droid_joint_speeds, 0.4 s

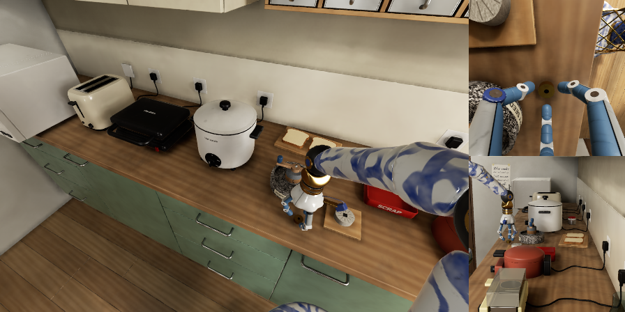R joints 6 21 38 114 -17 50 -110, 421 174 33, 0 0 -100, -87 49 -1, 43, tips 0 -31 146, 25 14 146, -25 14 146. Torso joints 499. Base. Camera 13 190 628, 64 35 -69, 48 -88 0

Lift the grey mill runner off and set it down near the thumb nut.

[0.09, -0.32, 0.05, -0.31, 0.30, 0.53, 0.08, 0.51, 0.000, -0.013, 0.000, 0.014, 0.007, 0.000, -0.012, 0.007, 0.000, 0.000, 0.000, 0.000, 0.000]
